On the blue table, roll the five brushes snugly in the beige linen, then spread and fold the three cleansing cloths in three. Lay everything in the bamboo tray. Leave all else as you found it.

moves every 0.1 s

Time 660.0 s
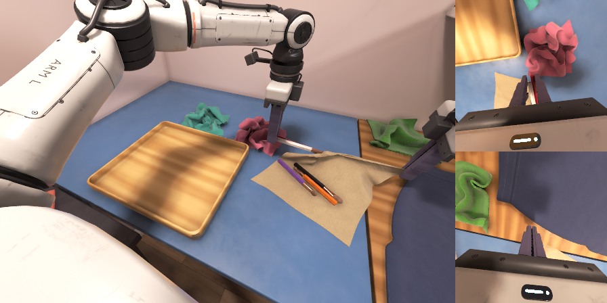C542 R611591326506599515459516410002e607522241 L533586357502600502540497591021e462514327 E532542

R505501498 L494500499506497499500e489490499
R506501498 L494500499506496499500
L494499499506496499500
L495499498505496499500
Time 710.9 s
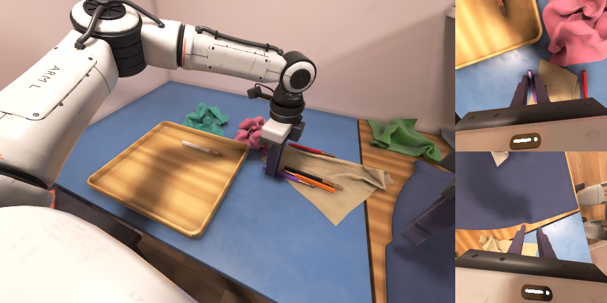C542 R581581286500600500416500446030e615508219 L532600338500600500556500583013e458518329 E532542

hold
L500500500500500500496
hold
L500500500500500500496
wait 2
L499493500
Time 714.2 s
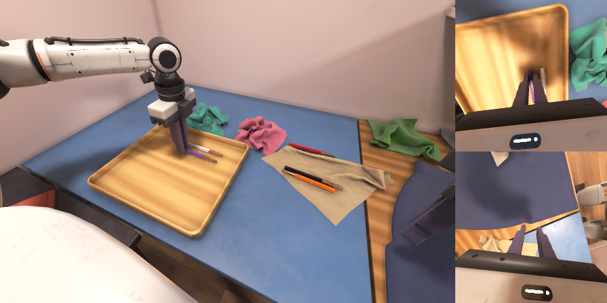C542 R581581286500600500416500446030e615507219 L467598357500600500543500590012e403526318 E532542

hold
hold
hold
hold
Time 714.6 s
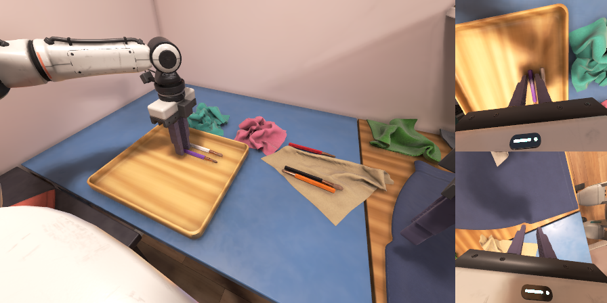C542 R581581286500600500416500446030e615507219 L467598357500600500543500590022e403526318 E532542

hold
hold
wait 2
L501494500
L502487500
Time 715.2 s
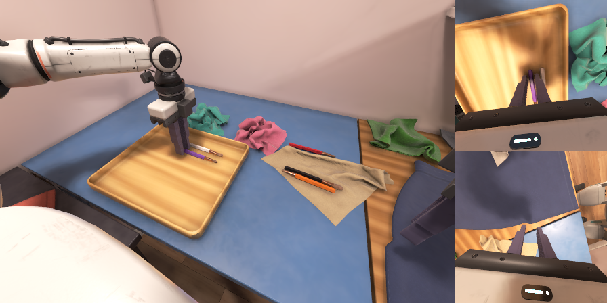C542 R581581286500600500416500446030e615507219 L467597357500600500543500590020e403525318 E532542

L507481498
L513479496500500500508
L523483493e515486506
L531488491500501500514e521483508
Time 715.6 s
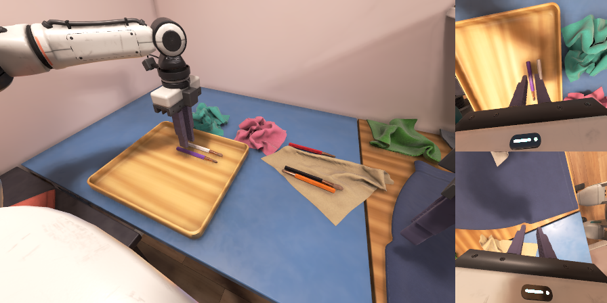C542 R581581286500600500416500446030e615507220 L473589355500600500543500590027e407521319 E532542

R500500500500501500500 L536491489
L538493488500501500507
L539495488
L539496488500501500503
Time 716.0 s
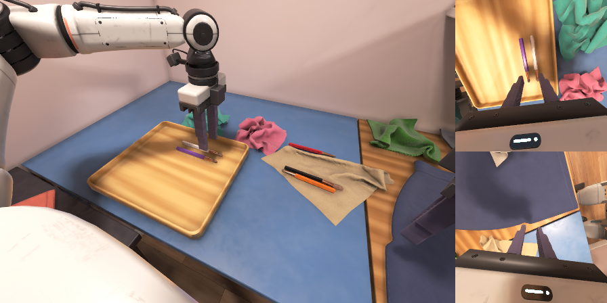C542 R581581286500600500415500447030e615507220 L490585350499600500545500590041e420516324 E532542

L539497489
L539499488e533491506
L540501488500501499500e533491504
L540502488e534495504
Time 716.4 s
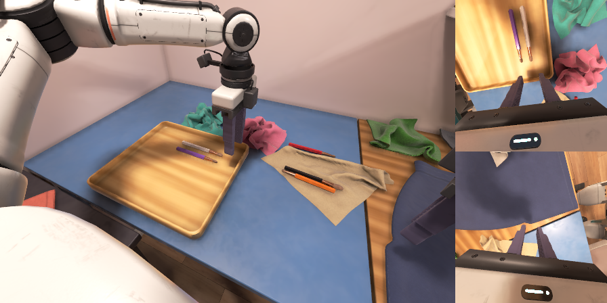C542 R581581286500600500415500447030e615507220 L507585345499600500546500589044e435512327 E532542

L540503488500501499500e535498503
L539504488500501499500e535498501
L539504487
L540503488500501499500
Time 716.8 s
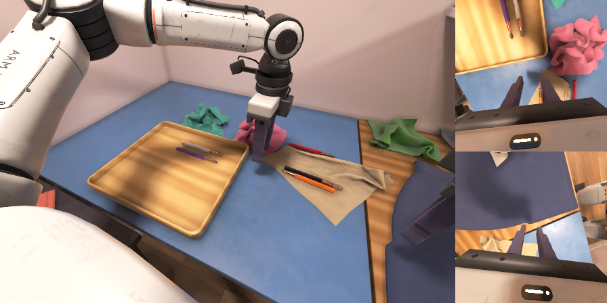C542 R581581286500600500415500447030e615507220 L525587340499600500547500588044e451511328 E532542

L540504488
L539504488500501500500e537501493
L538504488
L536505489501501499500
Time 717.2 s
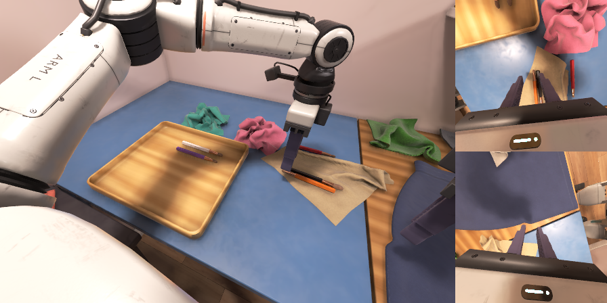C542 R581581286500600500415500447030e615507220 L542588334499600499548501588044e469513325 E532542

L530508490
L523511492500501499500
L516514495
L510516497
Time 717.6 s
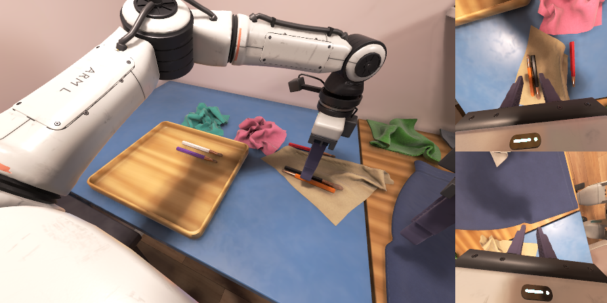C542 R581581286500600500415500447030e615507220 L553593331500600500549500587044e479517323 E532542

L504516499e505504499
L502514500e503504500
L501510500e501504501
L500507500
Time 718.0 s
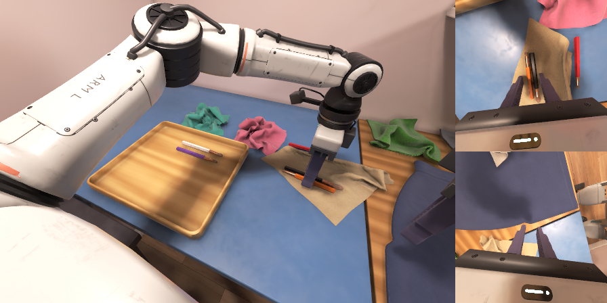C542 R581581286500600500415500447030e615507219 L554599330500600500549500587044e481519323 E532542

L499504500
hold
hold
hold
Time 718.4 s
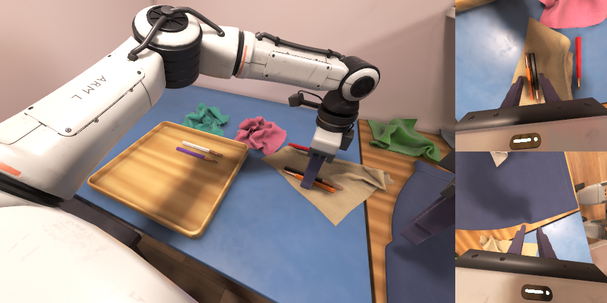C542 R581581286500600500415500447030e615507220 L554600330500600500549500587044e481520323 E532542

L500500500500500500495
hold
hold
hold
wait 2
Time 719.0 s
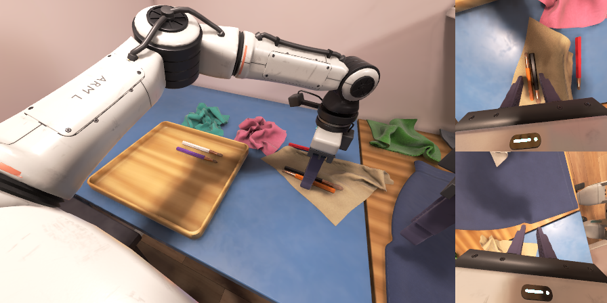C542 R581581286500600500415500447030e615507220 L554600330500600500549500587039e481520323 E532542

hold
L500500500500500500495
hold
L500500500500500500495
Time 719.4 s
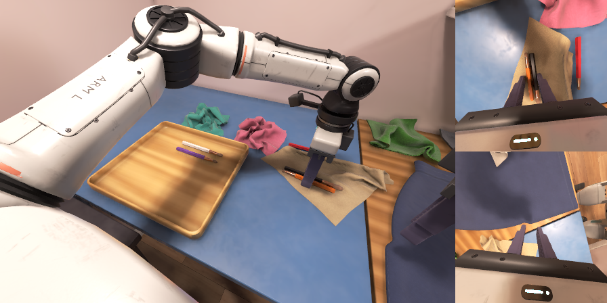C542 R581581286500600500415500447030e615507220 L554600330500600500549500587029e481520323 E532542

hold
L500500500500500500495
hold
L500500500500500500495
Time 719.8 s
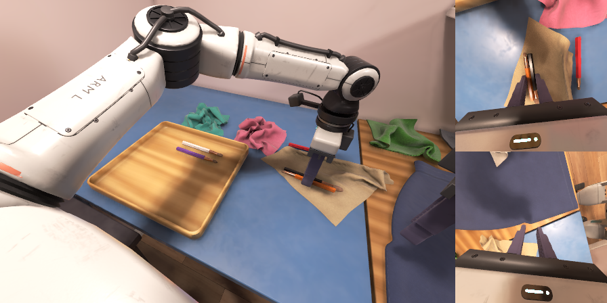C542 R581581286500600500415500447030e615507220 L554600330500600500549500587024e481519323 E532542

hold
L500500500500500500495
hold
hold
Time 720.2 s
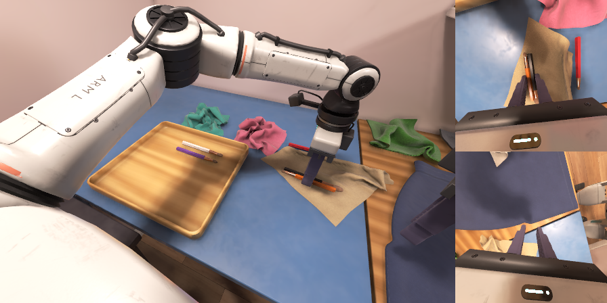C542 R581581286500600500415500447030e615507220 L554600330500600500549500587023e480519323 E532542

hold
hold
hold
hold
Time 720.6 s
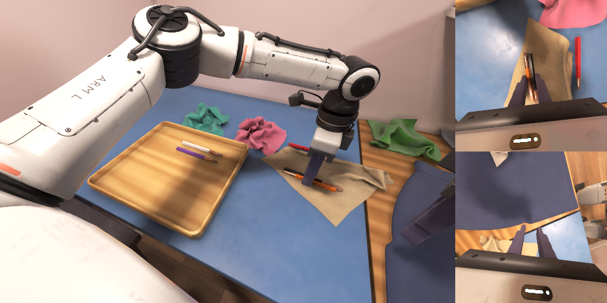C542 R581581286500600500415500447030e615507220 L554600330500600500549500587023e481519323 E532542

hold
hold
hold
hold
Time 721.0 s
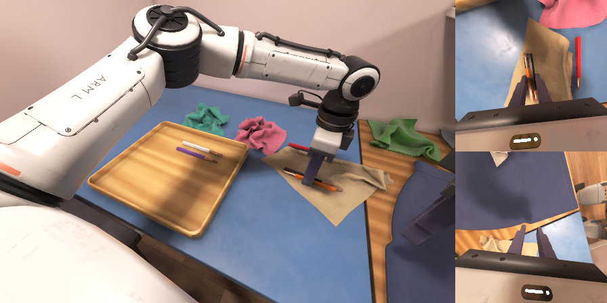C542 R581581286500600500415500447030e615507220 L554600330500600500549500587023e481519323 E532542

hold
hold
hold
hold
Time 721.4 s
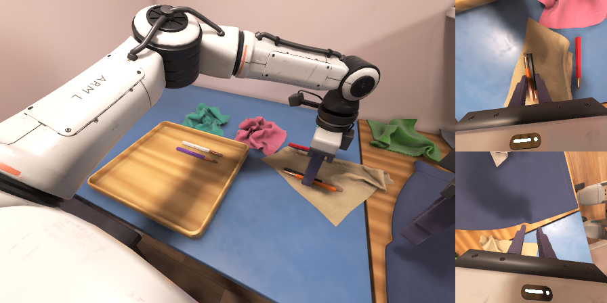C542 R581581286500600500415500447030e615507220 L554600330500600500549500587023e481519323 E532542

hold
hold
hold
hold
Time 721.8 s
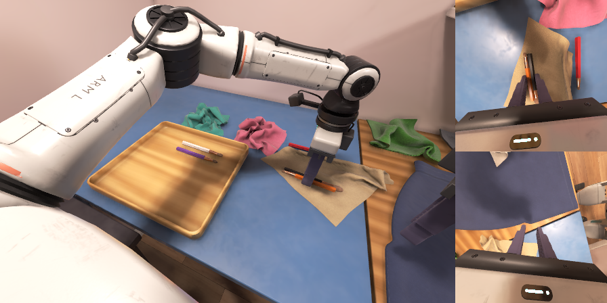C542 R581581286500600500415500447030e615507220 L554600330500600500549500587023e481519323 E532542

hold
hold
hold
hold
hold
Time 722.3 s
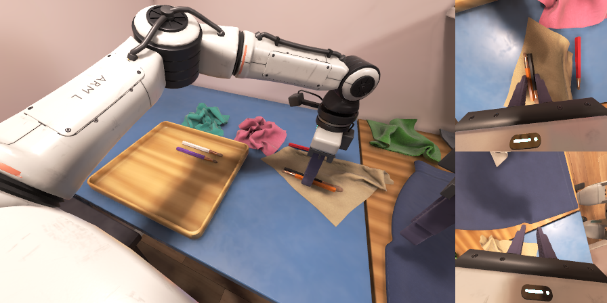C542 R581581286500600500415500447030e615507220 L554600330500600500549500587023e481519323 E532542

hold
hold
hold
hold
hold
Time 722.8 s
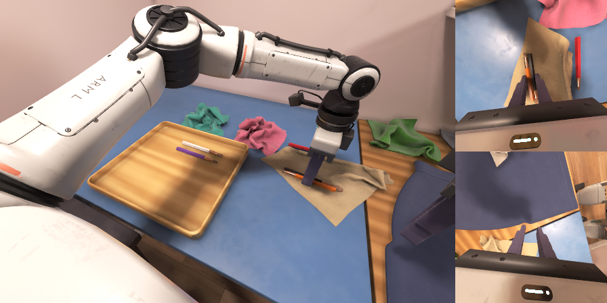C542 R581581286500600500415500447030e615507220 L554600330500600500549500587023e481519323 E532542

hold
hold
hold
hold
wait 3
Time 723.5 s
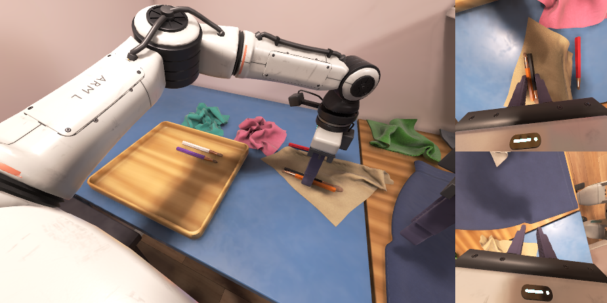C542 R581581286500600500415500447030e615507220 L554600330500600500549500587023e481519323 E532542

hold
L500501499500500500505
hold
hold
hold
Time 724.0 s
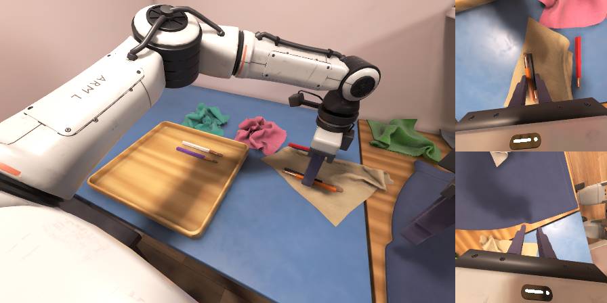C542 R581581286500600500415500447030e615507220 L554600330500600500549500587023e480519323 E532542

hold
hold
hold
hold
hold
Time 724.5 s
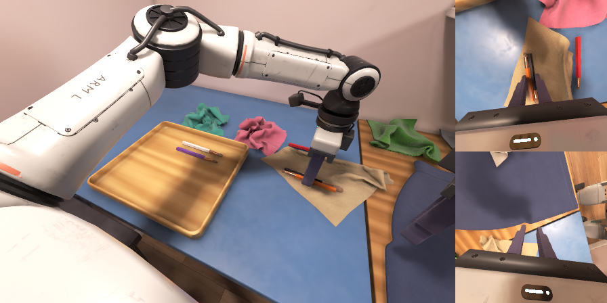C542 R581581286500600500415500447030e615507220 L554600330500600500549500587023e480519323 E532542

hold
hold
hold
hold
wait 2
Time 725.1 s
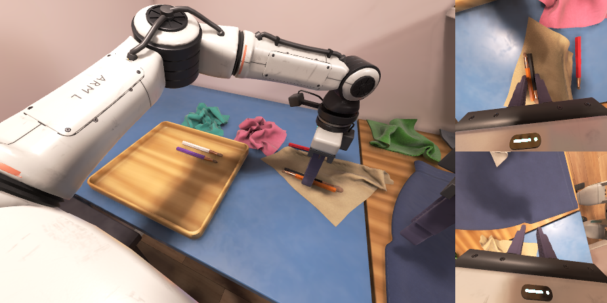C542 R581581286500600500415500447030e615507220 L554600330500600500549500587022e480519323 E532542

hold
hold
L500497500
L499493500
L497487501
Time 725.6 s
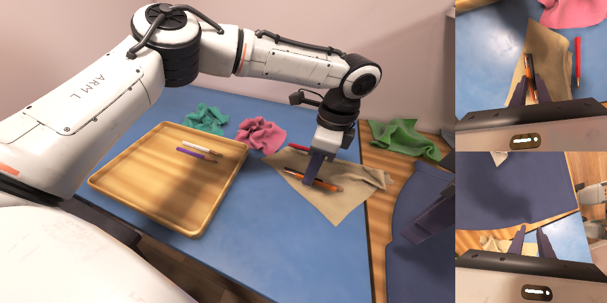C542 R581581286500600500415500447030e615507220 L554599330500600500549500587022e480519323 E532542

L493482501
L489479502
L485479502
L486483501
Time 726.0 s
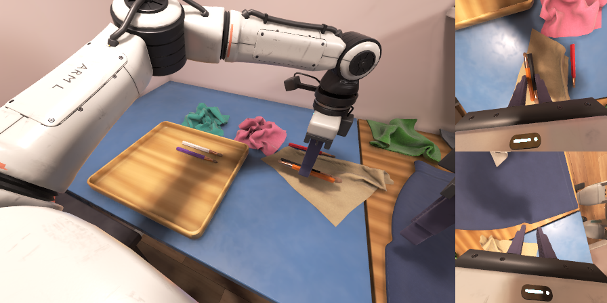C542 R581581286500600500415500447030e615507220 L549590331501600500549499587022e475514324 E532542

L489488501
L494493501
hold
hold
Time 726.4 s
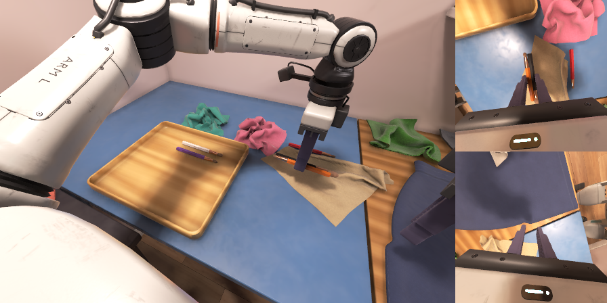C542 R581581286500600500415500447030e615507220 L546586331500600500549500587022e472513324 E532542

hold
hold
hold
hold
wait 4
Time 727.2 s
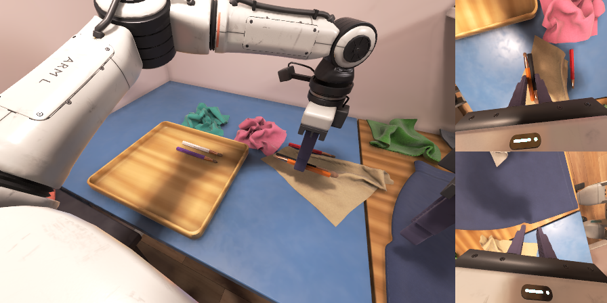C542 R581581286500600500415500447030e615507220 L546587331500600500549500587022e472513324 E532542

hold
hold
hold
hold
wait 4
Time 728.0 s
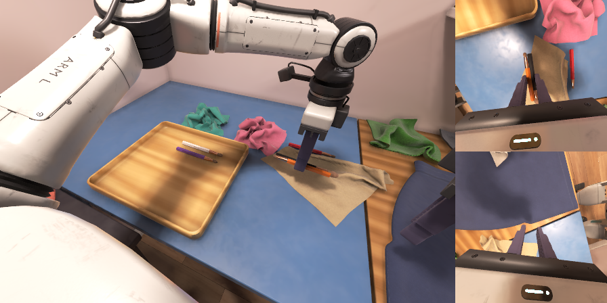C542 R581581286500600500415500447030e615507220 L546587331500600500549500587022e472513324 E532542

hold
hold
hold
hold
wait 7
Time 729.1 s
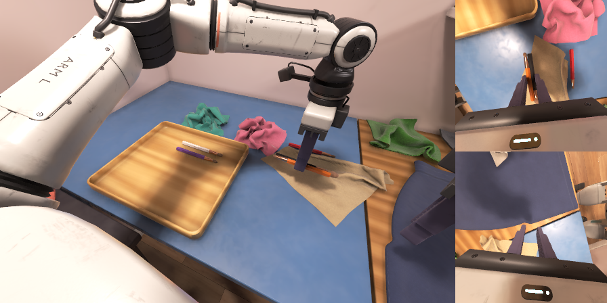C542 R581581286500600500415500447030e615507220 L546587331500600500549500587022e472513324 E532542

hold
hold
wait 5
L493500501e495495500
L485499502
